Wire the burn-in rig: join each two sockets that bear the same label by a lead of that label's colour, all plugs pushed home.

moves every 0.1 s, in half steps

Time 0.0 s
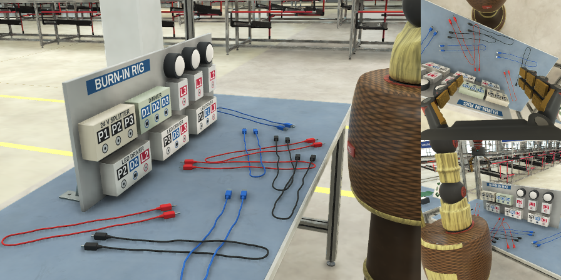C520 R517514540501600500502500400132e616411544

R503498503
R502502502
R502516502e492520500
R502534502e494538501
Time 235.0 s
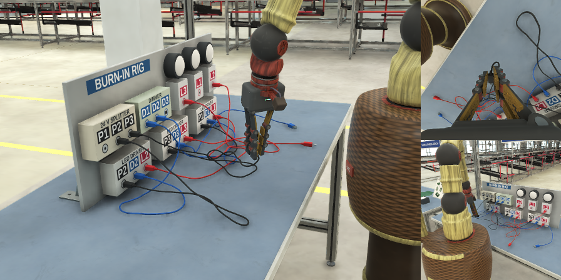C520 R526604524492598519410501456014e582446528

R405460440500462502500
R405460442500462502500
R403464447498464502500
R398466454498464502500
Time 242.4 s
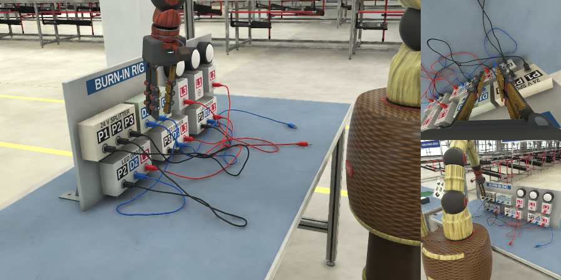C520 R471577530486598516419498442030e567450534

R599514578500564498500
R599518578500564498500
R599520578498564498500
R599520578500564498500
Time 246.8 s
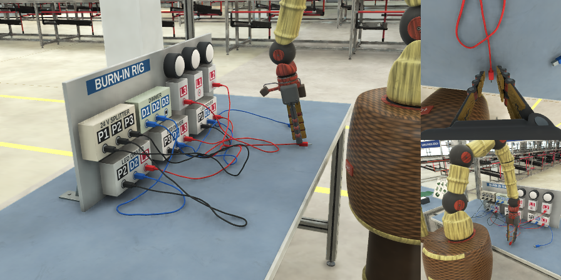C520 R569628609521598496518500598030e582460590

R503520497
R502512498
hold
hold
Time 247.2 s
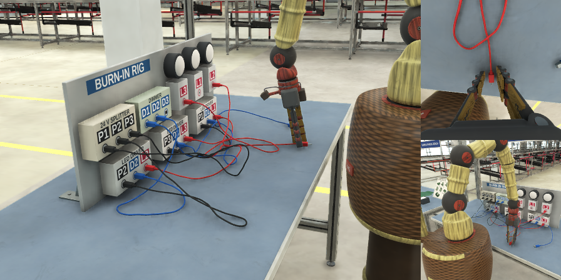C520 R569630609520598497517500598030e580463591

hold
R500498498500500500470
hold
hold
hold
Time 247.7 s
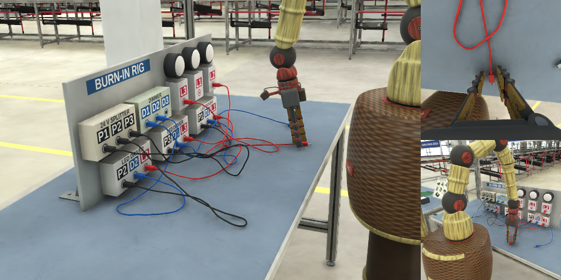C520 R569630609520598497518500598029e580463591

hold
hold
hold
hold
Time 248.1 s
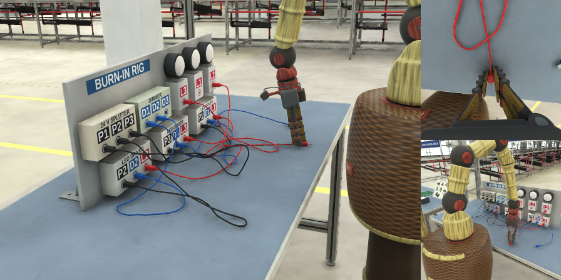C520 R569631609520598497517500598014e580463591

hold
hold
hold
hold
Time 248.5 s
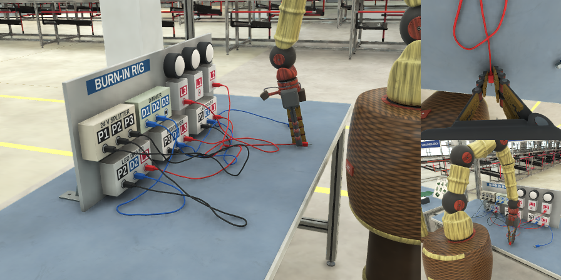C520 R569631609520598496517500598014e580463591

R498472502500488500500
R493448505500476500500
R480434508500458500500
R469442511500446500500
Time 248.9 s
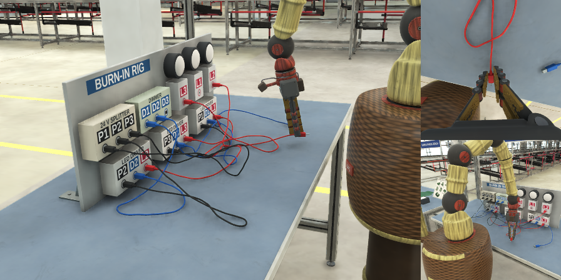C520 R566621611520598501496500600014e583457587

R457450517500436498500
R452456520500430498500
R450462522500428500500
R450468522500428500500
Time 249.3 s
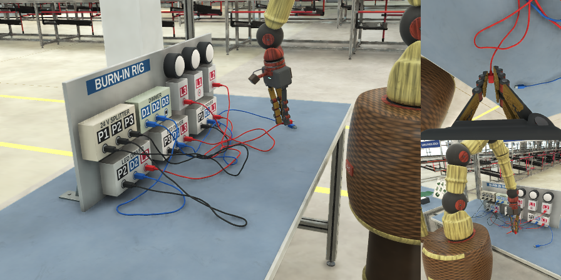C520 R556613615518598510449500586014e583452581

R450470522500428500500
R448472521500428500500
R446472521502428502500
R446472521502428502500
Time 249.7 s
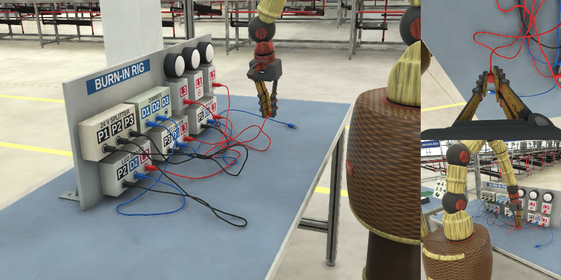C520 R545608620510598518413500550014e583450579

R449470519500428500500
R448470521500428500500
R448470521500428500500
R450472522502428500500
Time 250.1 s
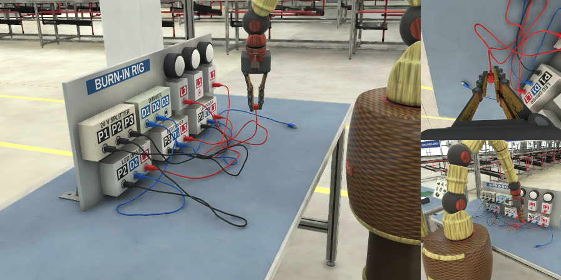C520 R534603624500598520400500501014e583448579

R448472521502428500500
R449470519500428500500
R449470519500428500500
R449472519500428500500
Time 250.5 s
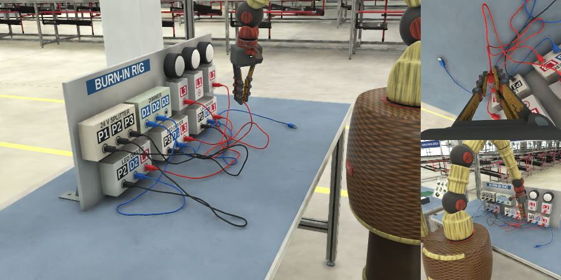C520 R523598629490598518412500453014e583446580

R448474521500426500500
R446474521500428500500
R449476519502432502500
R451480518502440502500
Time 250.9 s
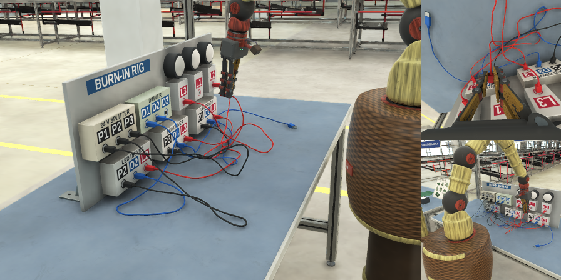C520 R512593633483598512444500417014e581447584

R458490515500452500500
R462496514500466500500
R471498512500482500500
R477496509
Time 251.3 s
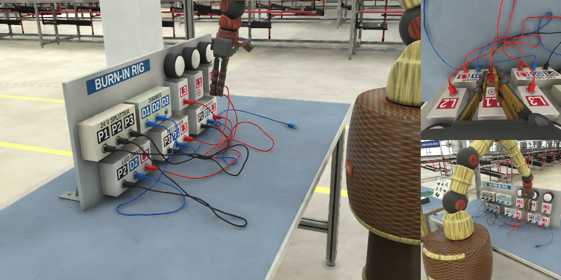C520 R504593637481598507463500407014e578450587

R485496505502498502500
R489496504
R493496503
R496496501
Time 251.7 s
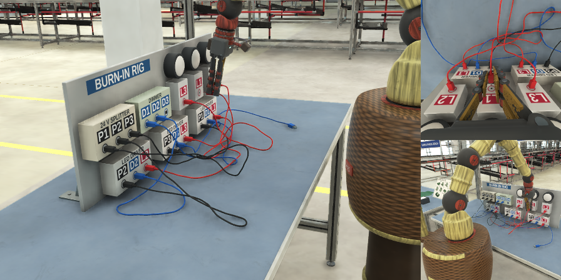C520 R501593638480598508463500407014e577452588

R498496500
R498496500
hold
hold
hold
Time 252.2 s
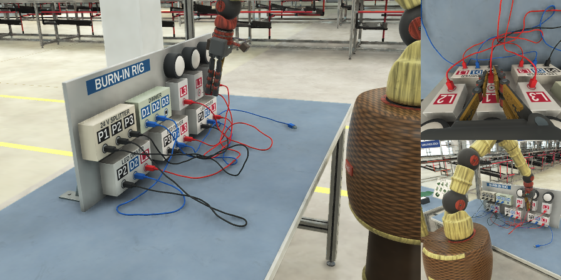C520 R501593638480598508463500407014e576452588

R500496498500500498500
R498496500
R494496501
R494496501
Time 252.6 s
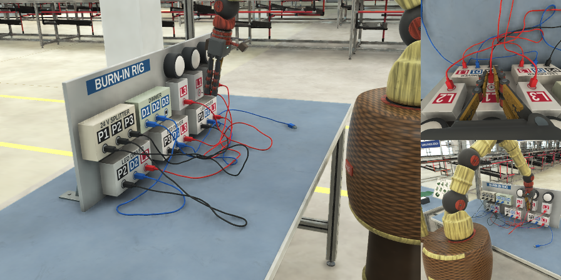C520 R500593638481598508463500407014e575453588

R493496503500500500500
R491496502
R491496502
R491496502
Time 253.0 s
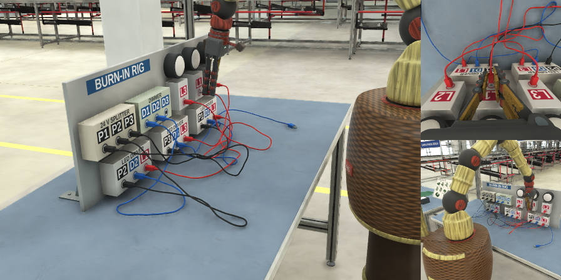C520 R498593639482598508463500407014e574454589

R491496504
R489496504
R487496505
R482496506
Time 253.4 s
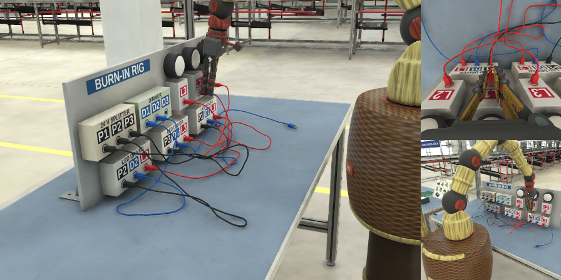C520 R496593640482598507463500407014e573455589

R484494507
R480494508503500505500
R477494509
R475494511
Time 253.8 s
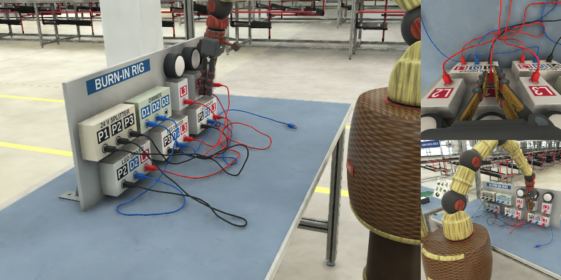C520 R495593640483598507463500407014e571456590

R477492509503500507500
R473492510504500509500
R471492512
R469490511504500509500
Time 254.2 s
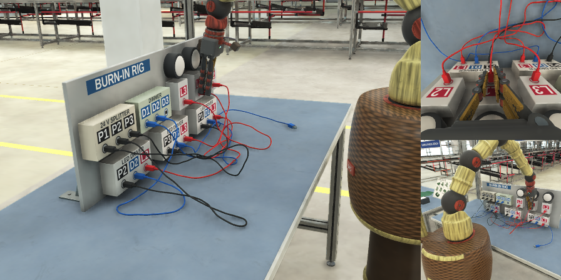C520 R494593640482598507463500407014e571457590

R464490514
R460490516
R498500500500500500500
hold
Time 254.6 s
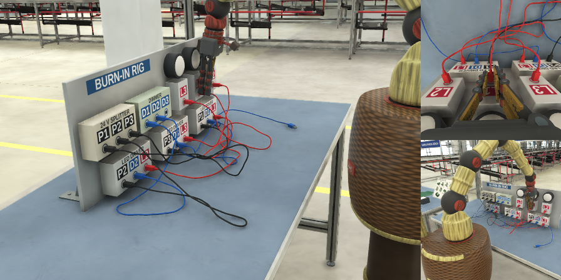C520 R494593640483598506463500407014e570458591

hold
hold
hold
hold
R498500500502500502516
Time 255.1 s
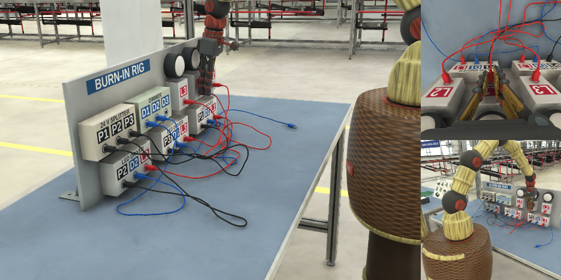C520 R494593640483598506463500407014e571457590

hold
R500500498
hold
hold
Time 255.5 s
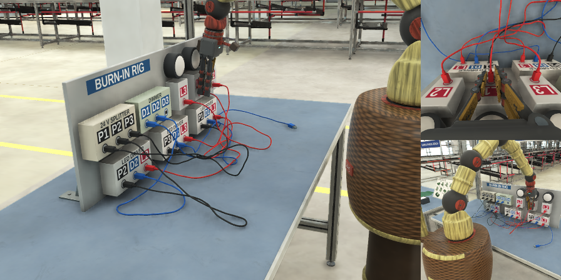C520 R494594641483598506463500407023e571457590

R505496497
hold
hold
R510484494
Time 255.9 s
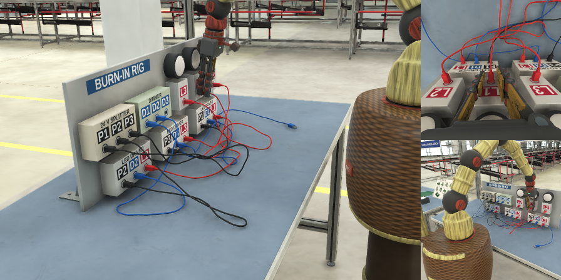C520 R494594640482598507463500407030e572456590

R516470491500496500500
R527456488500484500500
R542454485500470500500
R557476492500452500500
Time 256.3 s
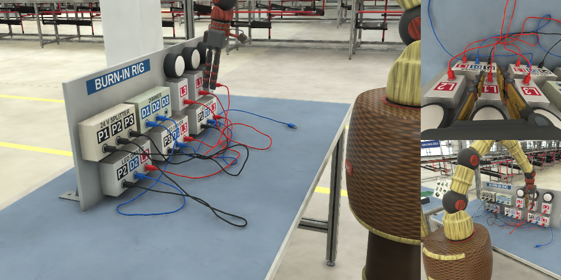C520 R500586638481598504477500403030e577450588

R573506504500438500500
R583528515500430500500
R587532522500428500500
R594534521500428500500
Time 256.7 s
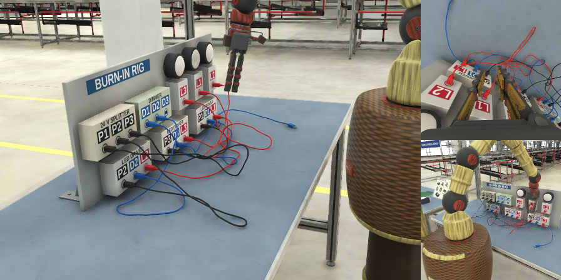C520 R517592642481598495525500403030e584450592

R596534522502428500500
R596534522502428500500
R596534522502428498500
R597536524502428498500
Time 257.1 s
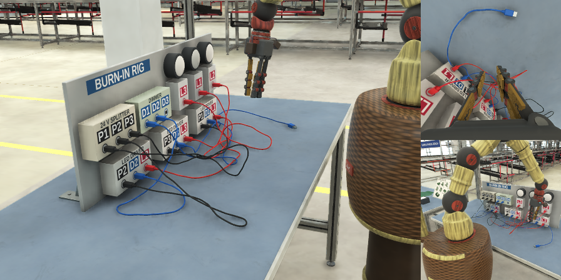C520 R536599646485598487569501428030e590452600

R597536524500428498500
R597534524500428498500
R595532525500428500500
R593534523500428500500
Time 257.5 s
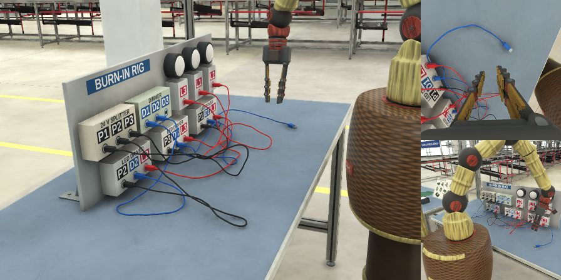C520 R553606651492598481593501464030e595457608

R589534522502428498500
R576526519502432498500
R559522513502438498500
R535522508500448498500
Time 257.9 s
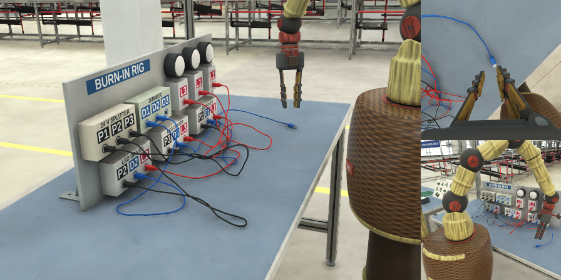C520 R570613655502598479599502516030e598460614

R514524501500458498500
R502522500502476498500
R500520498502490498500
R502512498
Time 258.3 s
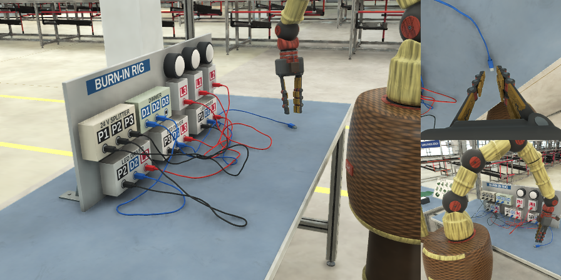C520 R570618656506598480595500531030e596464616

R502504498
hold
R500498498
hold
hold
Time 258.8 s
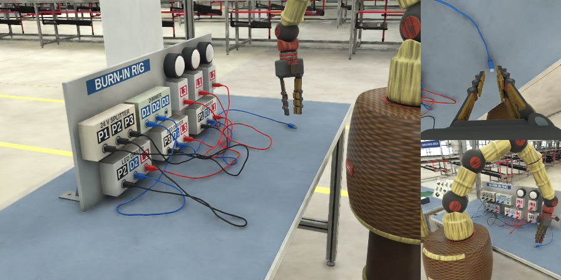C520 R570619656506598481595500531030e596465616

R498508508500498500500
R495520515
R494534519
R494538517
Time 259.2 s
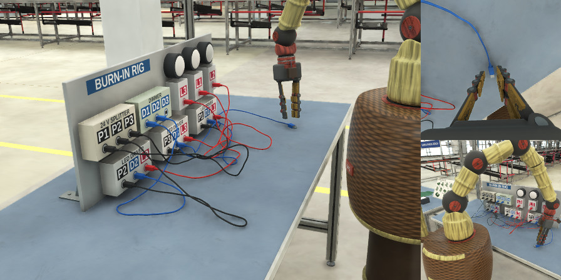C520 R569624659506598480595500532030e594469620

R498536508
R500526502
R501518496
R501510496
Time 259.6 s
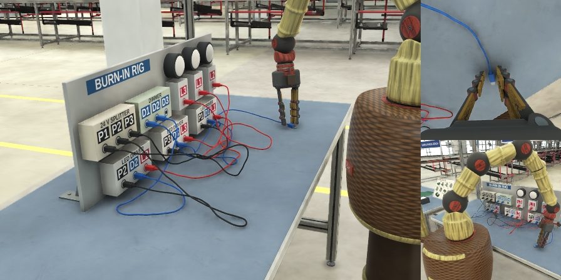C520 R568630660506598480595500532030e592474623

R503504497
Re512534474
hold
hold
R502498498500500500470
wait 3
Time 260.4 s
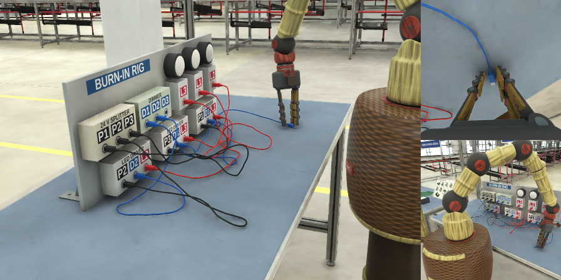C520 R569631660506598480595500532030e592475623

hold
hold
hold
hold
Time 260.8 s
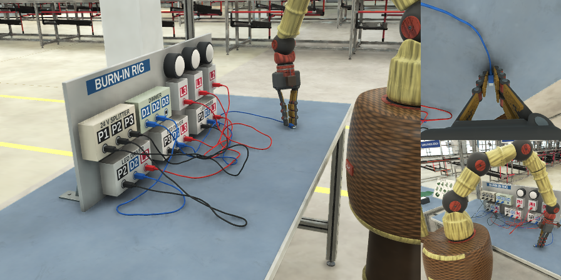C520 R569631660507598480595500532015e592475623

hold
hold
hold
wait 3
R502494498
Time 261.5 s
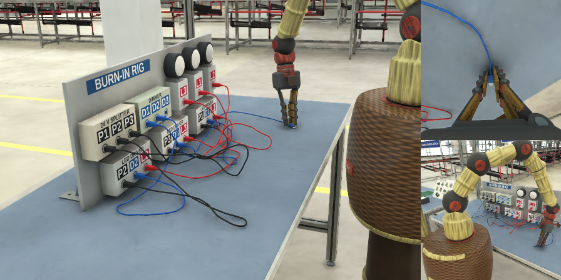C520 R569631660506598480595500532014e592475623

hold
hold
R503496497
hold
R505492497500502500500
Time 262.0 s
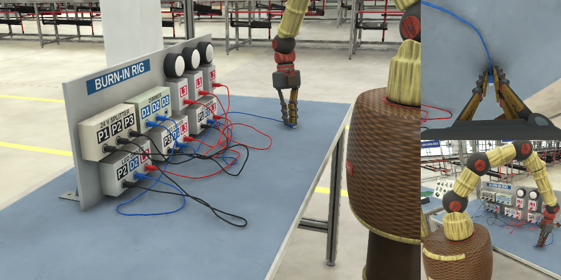C520 R569630660506598480595500532014e592474623

R510472494500504500500
R520452486502510500500
R544448469502520500500
R569460450500534502500
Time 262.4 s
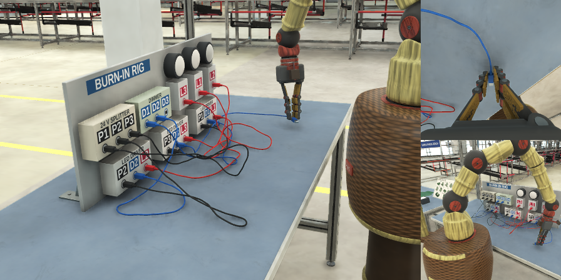C520 R573623657505598481597500524014e597467619

R586476437498544502500
R590484430498550500500
R563484412498554500500
R525474399498556500500
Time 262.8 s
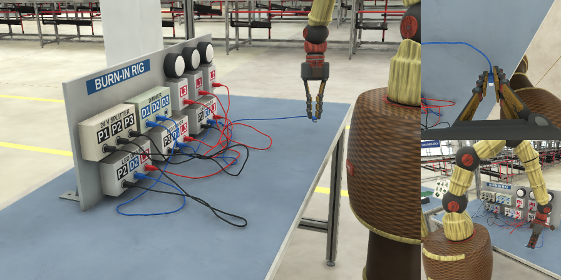C520 R589620642497598480600501490014e608458612

R481466393498552498500
R451462397498548500500
R436460402498544500500
R434460403498544502500
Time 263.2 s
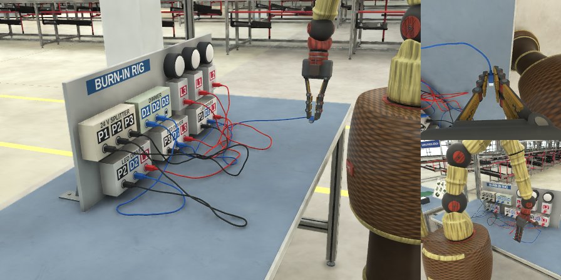C520 R581613622492598483590500456014e607448598

R431460405497544503500
R428460408497546503500
R419458414497550503500
R411458421497552503500
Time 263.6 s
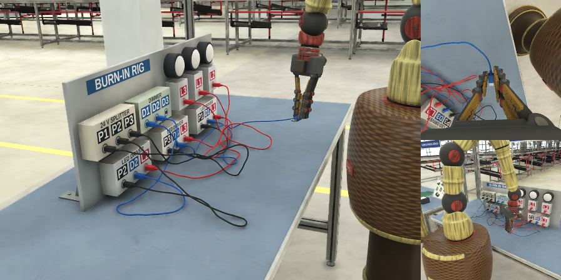C520 R569606605487598486574500433014e604441582

R407458424497554503500
R406460426497554503500
R405460429498554502500
R405460431498554502500
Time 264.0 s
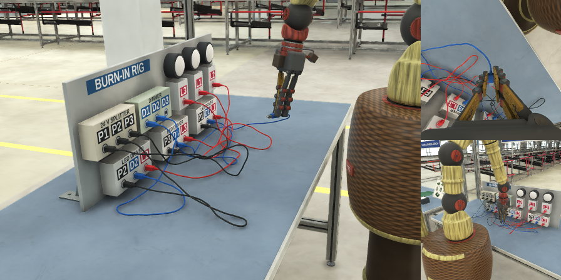C520 R548598589482598493538501408014e599436569

R409464441497548503500
R413468450499544504500
R410474461498540502500
R397478475498540502500
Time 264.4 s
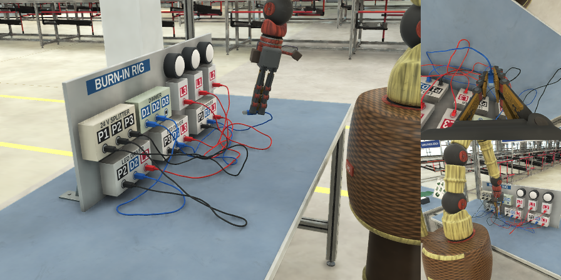C520 R530592578480598500507501400014e592433561

R386484487498540502500
R380486494500540502500
R380488497500538502500
R381488500500536502500
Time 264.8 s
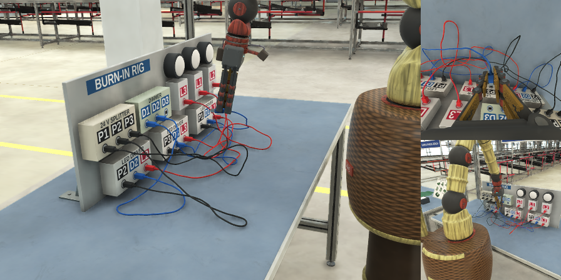C520 R506590577481598505479501402014e580437559

R386492505499532504500
R396496516501522504500
R415504522502512502500
R440514521
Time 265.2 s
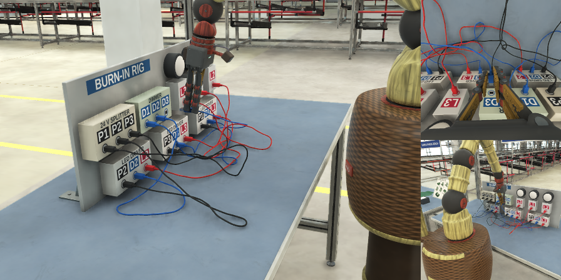C520 R484590579481598508463501407014e568445559

R464520516500502502500
R481512510
R490500506
R493494503
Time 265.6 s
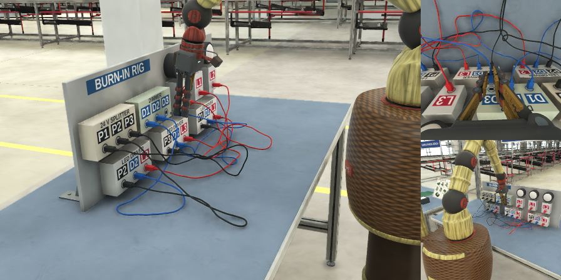C520 R478593582481598508463500407014e563449561

R496496501
R498498502
R498498502
hold
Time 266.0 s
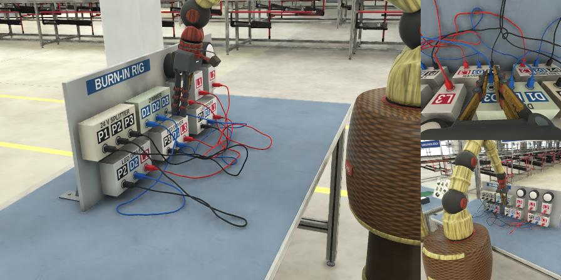C520 R477593582481598508463500407014e563450561

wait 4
R502498500
hold
hold
hold
R502496502
R497498503
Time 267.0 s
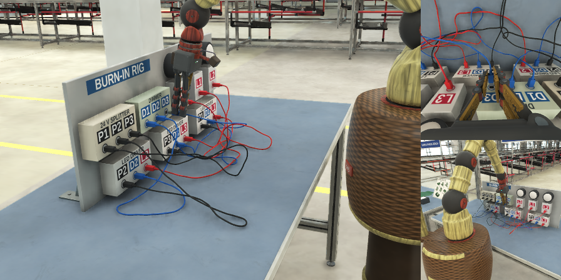C520 R477593582481598508463500407014e563450561

R493498505500498500500
R491498504
R491496504
R491496504
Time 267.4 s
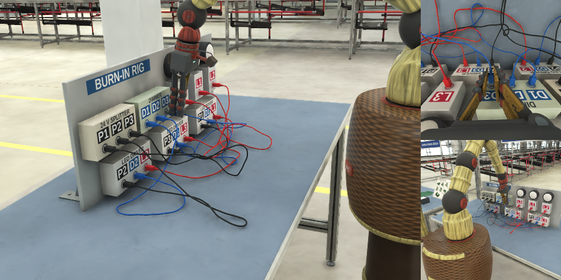C520 R475594583481598508464500407014e561451562

R491494504
R490496506
R488496506
R488494506
